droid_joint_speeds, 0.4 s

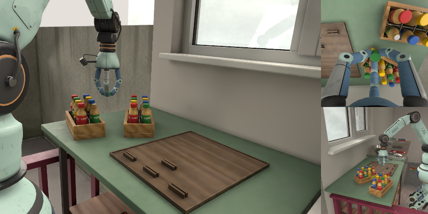R joints -33 24 96 -6 54 -13, 418 277 191, 0 -1 -100, 64 77 0, 19, tips 0 -16 146, 17 10 146, -15 9 146. Torso joints 272. Base. Camera -105 -475 382, 71 65 -26, 68 -73 6

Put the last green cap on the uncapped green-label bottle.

[-0.25, 0.22, -0.20, -0.03, 0.01, 0.26, 0.97, 0.000, 0.000, 0.000, 0.000, 0.000, 0.000, 0.000, 0.000, 0.000, 0.000, 0.000, 0.000, 0.000]
